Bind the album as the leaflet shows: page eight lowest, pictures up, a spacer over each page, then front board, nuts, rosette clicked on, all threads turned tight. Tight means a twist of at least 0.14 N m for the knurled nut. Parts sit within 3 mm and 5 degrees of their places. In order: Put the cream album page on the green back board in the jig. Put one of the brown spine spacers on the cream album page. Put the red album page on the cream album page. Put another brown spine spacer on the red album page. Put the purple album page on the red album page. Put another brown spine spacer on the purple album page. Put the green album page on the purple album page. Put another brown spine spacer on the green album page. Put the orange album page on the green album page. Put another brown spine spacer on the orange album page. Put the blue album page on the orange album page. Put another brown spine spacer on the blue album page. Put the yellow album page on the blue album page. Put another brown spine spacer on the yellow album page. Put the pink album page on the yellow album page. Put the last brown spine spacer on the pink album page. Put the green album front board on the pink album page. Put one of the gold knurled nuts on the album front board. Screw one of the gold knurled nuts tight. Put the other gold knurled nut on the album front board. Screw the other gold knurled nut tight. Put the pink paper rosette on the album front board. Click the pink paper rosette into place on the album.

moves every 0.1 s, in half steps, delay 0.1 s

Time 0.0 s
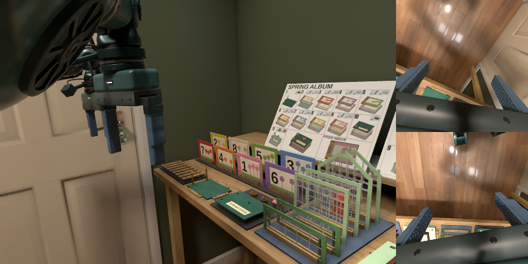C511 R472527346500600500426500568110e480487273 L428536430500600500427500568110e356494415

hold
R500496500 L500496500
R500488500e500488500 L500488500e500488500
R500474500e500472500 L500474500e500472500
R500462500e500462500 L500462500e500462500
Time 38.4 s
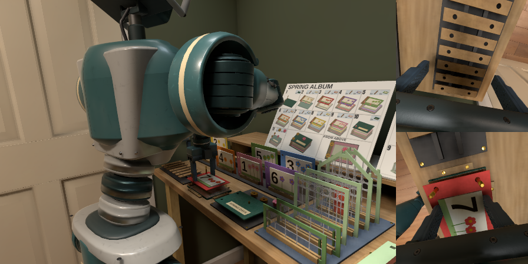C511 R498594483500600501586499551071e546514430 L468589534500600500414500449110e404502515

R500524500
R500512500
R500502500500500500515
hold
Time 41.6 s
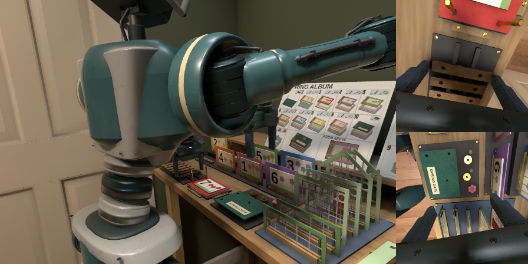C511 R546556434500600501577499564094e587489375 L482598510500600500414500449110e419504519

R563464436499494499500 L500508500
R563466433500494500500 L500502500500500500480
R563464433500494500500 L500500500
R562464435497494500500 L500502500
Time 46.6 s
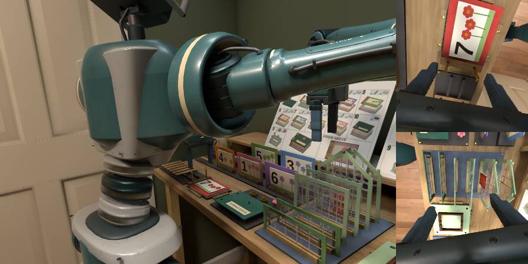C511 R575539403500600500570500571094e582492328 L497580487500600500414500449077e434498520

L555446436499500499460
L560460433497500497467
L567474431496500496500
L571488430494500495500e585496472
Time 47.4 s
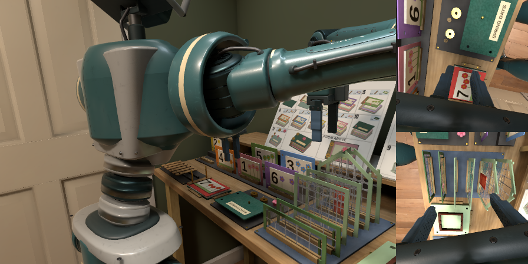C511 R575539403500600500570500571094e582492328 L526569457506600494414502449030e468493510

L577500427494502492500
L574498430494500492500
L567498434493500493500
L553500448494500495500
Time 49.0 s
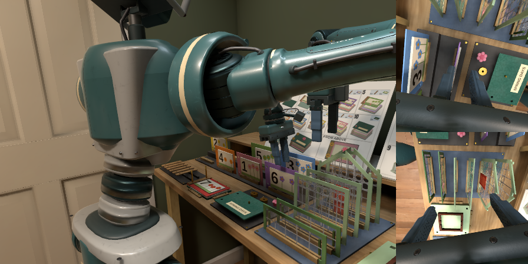C511 R575539403500600500570500571094e582492328 L564572448513598487414505449026e492503491

L507554507
L501556501
L500546500500500500474
L500528500
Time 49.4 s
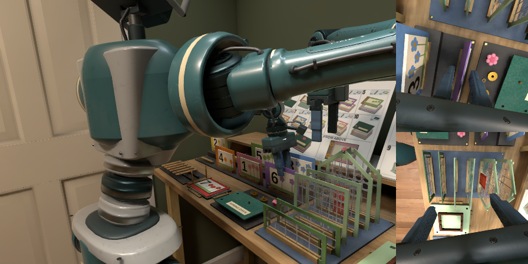C511 R575539403500600500570500571094e582492328 L566583450513598487414504449026e493510488

hold
L500502500
hold
L500500500
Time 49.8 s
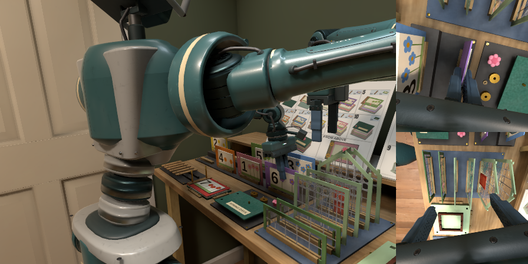C511 R575539403500600500570500571094e582492328 L565585450512598487414504449005e494512488

L500496500
L500480500
R497500503 L500458500
R488502516504498498500 L500430500e499452507
R476506532511496494500 L500410500e495442509
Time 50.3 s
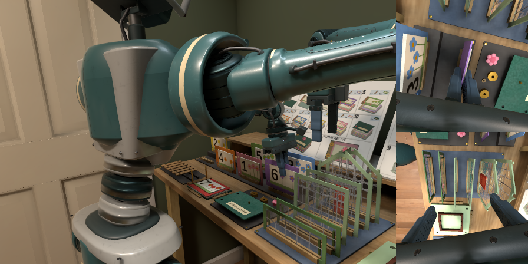C511 R575539403500600500570500571094e582492329 L565581450513598487414504449005e493509489

R463508553516494488500 L500398500
R453510570522492485500 L496400502
R446510583526490483500 L489416512496494504500
R444510589526490483500 L479438524492488509500
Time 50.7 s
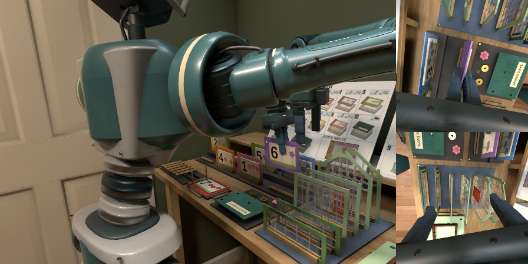C511 R568541414508599511566486574094e584490336 L565560450513598487414505449005e492497490

R445508596526490483500e516476590 L462466539486482512500
R449506602529490483500 L450488552482478514500
R444506601527490482500 L445498558480474517500
R440510597526490483500 L445498558481474518500
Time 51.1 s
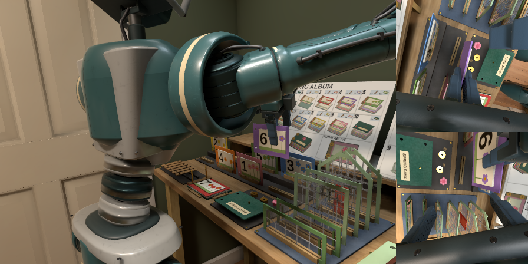C511 R556543435519593532557463573094e588486355 L558551458507598479422493438005e485494498

R436510585528490484500 L445498558481474518500
R435510576529492483500e479502610 L446498557481474518500
R434510567527492482500e467502611 L446496557481474518500
R434510561527490482500 L446496557481474518500
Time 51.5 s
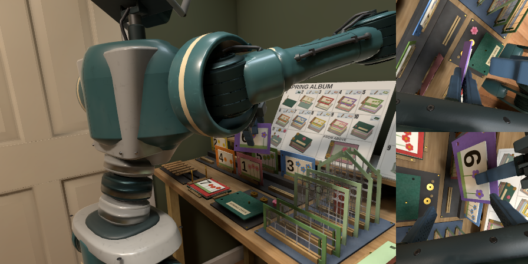C511 R542545454528581551546442567094e585486381 L546550471500594466438473427005e473497507

R437508567527490482500 L449496556481474518500
R439506577526490483500 L453496552482476516500
R440506578526490483500 L462498542486482512500
R444506574525492485500e443516578 L472498528489488509500
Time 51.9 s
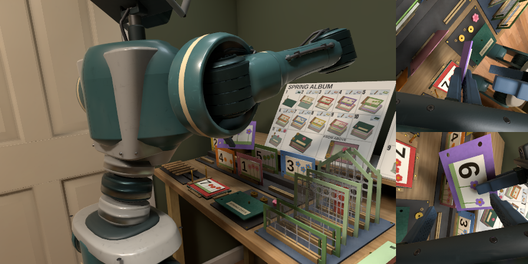C511 R528547469534565568532424557094e576490403 L534549483496588452457455421005e462500514

R456504557519494488500 L487498515495494506500
R469502540514494491500 L496500504
R485502519
hold
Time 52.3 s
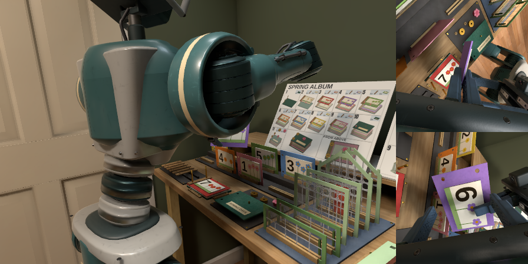C511 R518548482535551578522414546094e565493417 L531549487495585448464450421005e459501515

hold
R500498500
R500500503
R506506514501502499500
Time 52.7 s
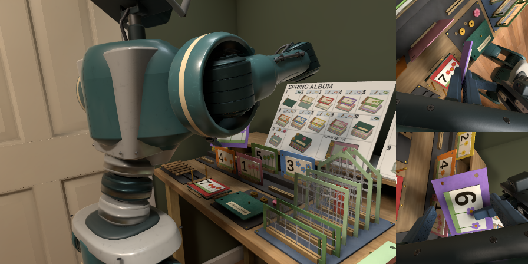C511 R517548483535550579521414546094e565493418 L531549487495585448464450421005e459501515

R511510523
R511512523
R508512518
R506510514
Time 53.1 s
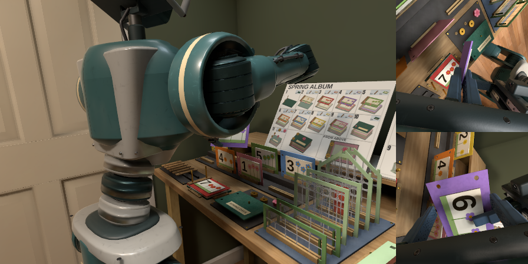C511 R519550487536550579521413545094e564495418 L531549487495585448464450421005e459501515

R503506511500500500460
R503504508500500500460
R502502504500500500460
R501500501500500500460
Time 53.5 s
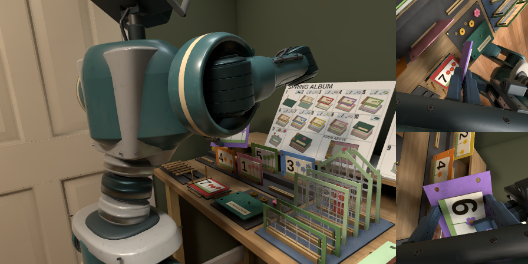C511 R520551490536550579521413545076e564496418 L531549487495585448464450421005e459501515

R500500500500500500460
R500500500500500500490
R500500500500500500490
R500500500500500500490
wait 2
L500498500500498500521
L500498503
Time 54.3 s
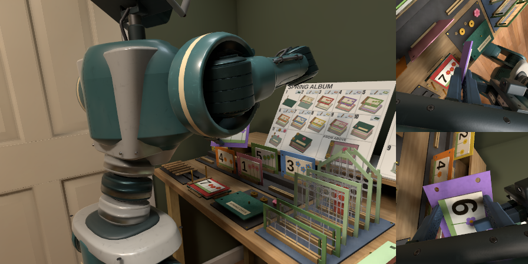C511 R520551490536550579521413545071e564496418 L531549487495585448464450421005e459501515

L500498503500500500500
L500496503
L500484508
L501468520
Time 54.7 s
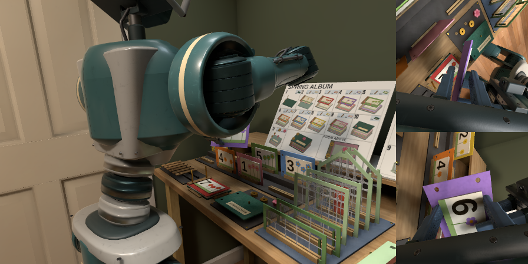C511 R520551490536550579521413545071e564496418 L531548487495585448464450421026e459501515

L499452534501502499500
R500500500499500501500 L493446547504506498500
R497506497495504506500 L471474562514516499500e487474502
R493514493488508511500 L450512573523526499500e472480507
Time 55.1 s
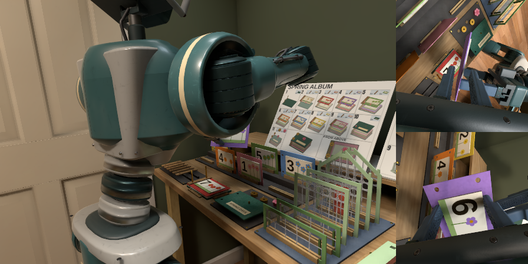C511 R520551490536551578522414546071e564496418 L529538496495587451461453421026e459496515

R485522489480514517500 L437532578527530497500
R482528487474518523500 L435536578528532496500
R479530484472520526500 L433540571528530496500
R478532483470520527500 L434542564525528496540
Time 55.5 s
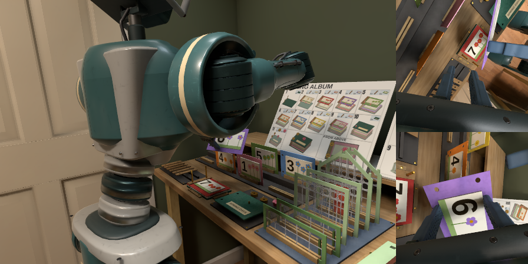C511 R517556487536567565539426555071e563499420 L516545513488595471442470424026e450494517

R478532483469520529500 L433548556520524496540
R478532483467520527500 L434554546515522495540
R475530483469520526500 L432562536512518492540
R474530482470522527500 L431566529510516492540
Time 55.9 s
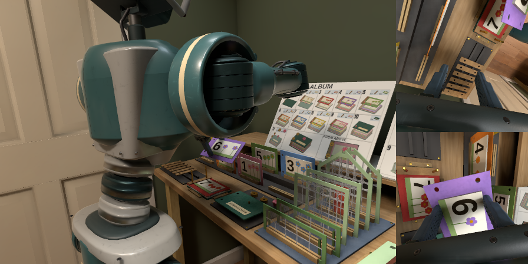C511 R512564483527587541562452562071e561504422 L501556524488598487428482433053e436497520

R475528483470522527500 L430568523508514494540
R475528483470520527500 L433568520507512493540
R475528483470520527500 L432568522505512491535e429516490
R475528483470520527500 L430568521507512493500
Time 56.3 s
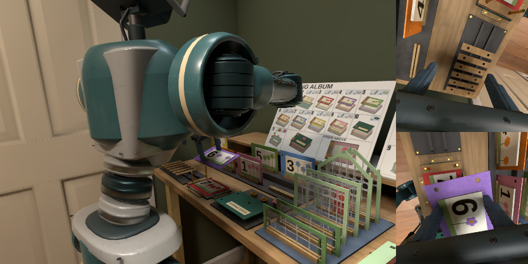C511 R506570479512598516579480558071e558511423 L486571529493600494421491440089e420503519

R478532491477516520500 L434566519507512493500
R482536502486510512500 L439564517507512493500
R485538511493504505500 L450550514505510494500
R488536513 L464534510504506496500
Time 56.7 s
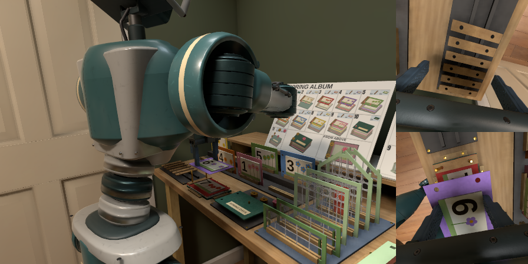C511 R502577478500600500586500551071e555518424 L472586533498600499415498447110e406506516

R495522509 L483516507
L496506502
hold
hold
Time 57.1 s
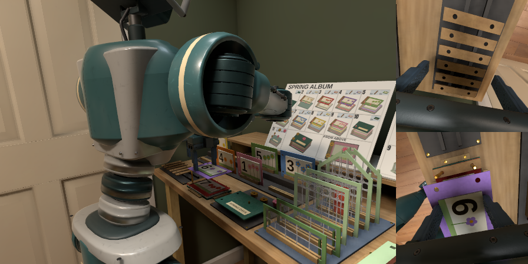C511 R500581480500600500586500551071e552520426 L468589534500600500414500449110e402507514

R493504510
R488508519
R490508518
R494506513501500501500
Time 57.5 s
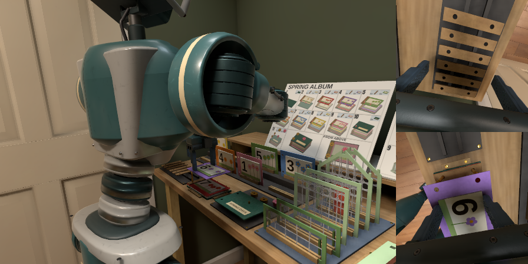C511 R499582483500600500586500551071e550521427 L468589534500600500414500449110e402507514

R497506506
R499510501
R500514500
R500514500
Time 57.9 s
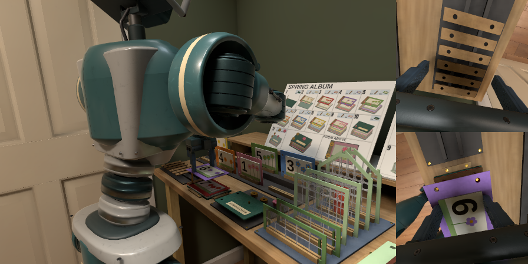C511 R498584484500600500586500551071e548522427 L468589534500600500414500449110e402507514

R500510500
hold
hold
hold
R500516500
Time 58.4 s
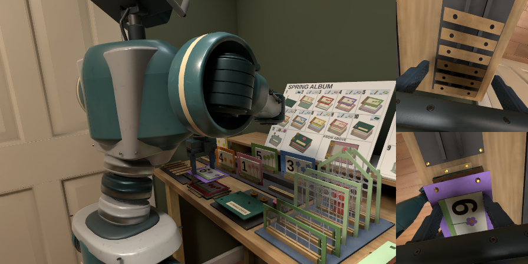C511 R498586484500600500586500551071e548523427 L468589534500600500414500449110e402507514

R500534500
R499542499
R499540499
R500530500
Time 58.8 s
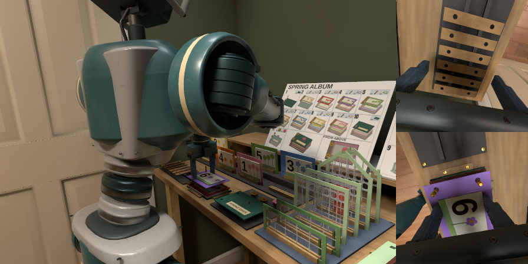C511 R498592484500600500586500551071e547526427 L468589534500600500414500449110e402507514

R500520500
R501512499
R500504500500500500515
hold
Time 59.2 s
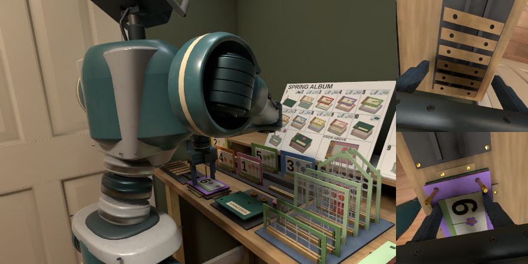C511 R498597484500600500586500551071e546528427 L468589534500600500414500449110e402507514

hold
hold
R500496500
R500478500
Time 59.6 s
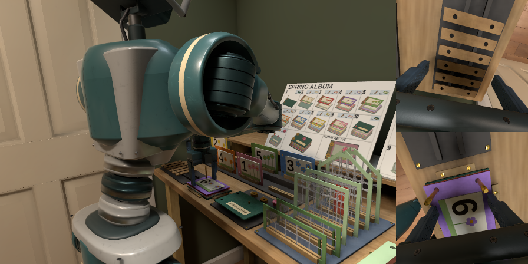C511 R498597484500600500586500551086e546528427 L468589534500600500414500449110e402507514

R503458500500500500508
R508436494
R516422485500498497500 L503500497
R539432463500494497500 L510502482
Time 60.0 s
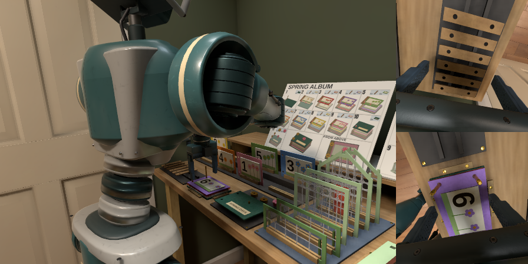C511 R499588483500600501586500551094e548524427 L468589534500600500414500449110e402507514

R562450443501492499500 L519504464
R574460432501492499500 L532506443
R574460430500492497500 L540506431
R574460430500492497500 L535506437
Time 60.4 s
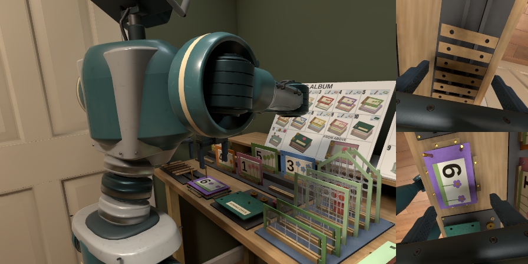C511 R511576472502600502583497556094e563517418 L473590527500600500414500449110e404508515

R574462430501490499500 L526504453e520500507
R574462430501490499500 L514502475e514496505
R574462430500492497500
R573460431499492499500
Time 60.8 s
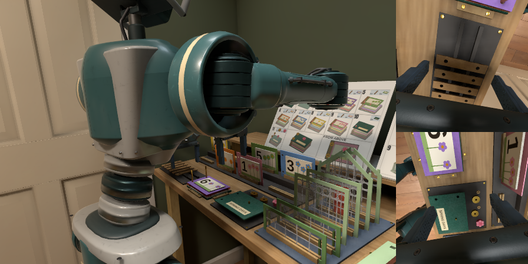C511 R527567457503600504579495561094e578511401 L478590517500600501414500449110e409508517

R569464436499492499500
R543478461
R515494486500498500500
hold
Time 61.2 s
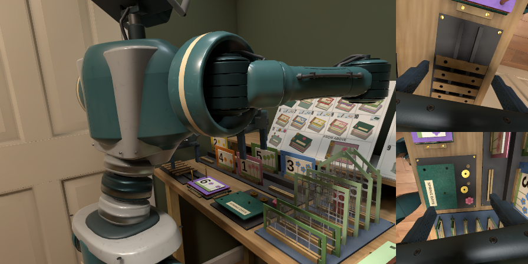C511 R540559444504600505576494565094e586506384 L478590516500600500414500449110e409508517

hold
hold
hold
R512494489499498499500 L500516500499502499500
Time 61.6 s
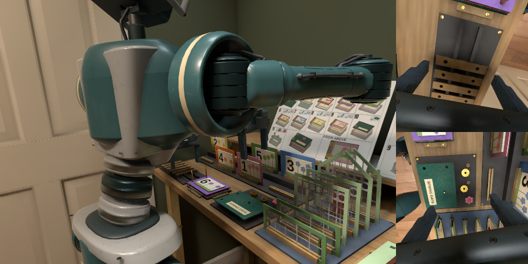C511 R540560444504600504575494565094e586506384 L478591516500600500414500449110e409508517

R527484476 L500530500
R542476460501496499500 L501534499
R554470449503494497500 L501530499
R558466445501492499500 L500524500
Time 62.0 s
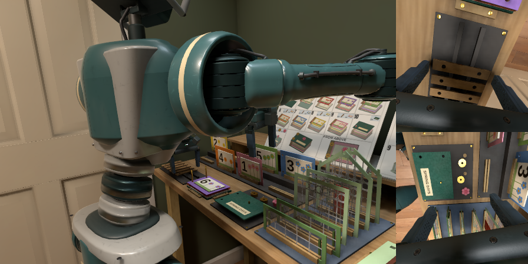C511 R547556437505600505574493567094e588505376 L478597516500600499414500449110e410510517

R557468446501492499500 L500516500
R547476456501494499500 L500508500
R532484470 L500502500500500500480
R516490485499498499500
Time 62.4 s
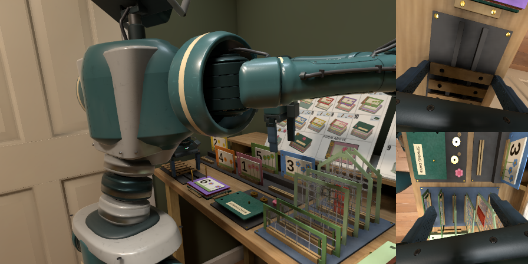C511 R558550427506600507570491571094e590502358 L478599516500600500414500449110e411512517

L500502500
hold
L500498500
L500482500
L500460500
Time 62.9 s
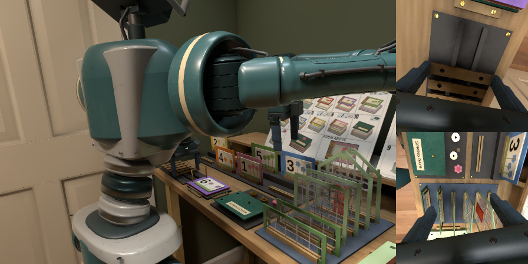C511 R559549426506600506569491571094e589502355 L478599516500600500414500449104e411512517

L503440494
L509432487
L520450466
L530474449
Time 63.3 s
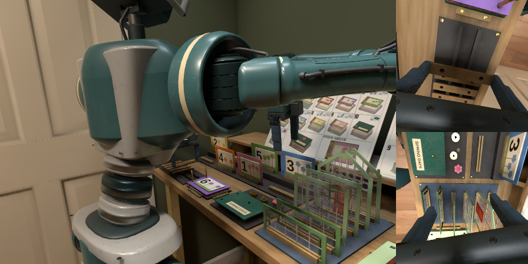C511 R559549426506600506570491571094e589502355 L479588515501600500414500449104e409508516

L538488437e546496512
L539492436
L532494443
R500500500 L526496456
